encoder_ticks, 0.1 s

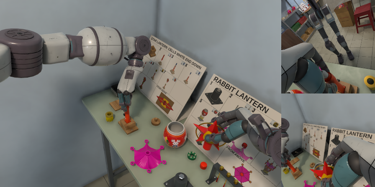R joints 37 61 -25 110 82 -47 39, 661 -254 272, -2 71 -71, 100 3 0, 28, tips 21 32 153, 30 80 154, 6 80 155. L joints 92 14 -99 40 117 -104 -138, 769 123 141, -1 0 -100, 96 27 -1, 17, tips 27 -33 153, 23 -85 155, 9 -55 80. Torso joints 545. Base. Camera 156 -290 770, 69 39 -61, 49 -87 0
2469,2739,1758,3299,2986,1511,2491,28,21,32,153,30,80,154,6,80,155,3099,2206,924,2500,3382,866,475,17,27,-33,153,23,-85,155,9,-55,80,545,0,0,2048

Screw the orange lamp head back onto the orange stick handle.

2469,2739,1758,3300,2984,1511,2493,13,23,56,146,29,65,150,6,72,151,3100,2228,941,2525,3399,888,542,31,22,-22,153,22,-93,155,9,-53,88,545,0,0,2048
